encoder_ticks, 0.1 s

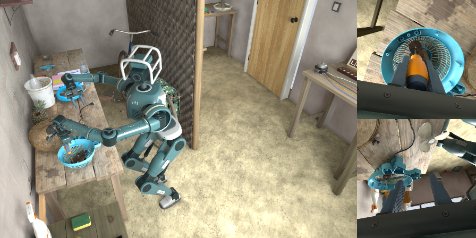R joints 59 71 -38 99 123 -99 -61, 398 -297 247, -10 65 -76, -99 -11 3, 46. L joints 92 6 -79 56 83 -98 -125, 578 30 188, 5 -1 -100, 11 -99 1, 28. Torso joints 255. Base. Camera 596 1409 1349, -40 -68 -62, -86 51 -1
2721,2851,1618,3173,3451,917,1352,46,3092,2119,1150,2683,2993,933,629,28,255,0,0,2048

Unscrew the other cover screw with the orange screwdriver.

2723,2848,1617,3170,3450,915,1352,46,3082,2116,1152,2679,2984,929,759,0,255,0,0,2048
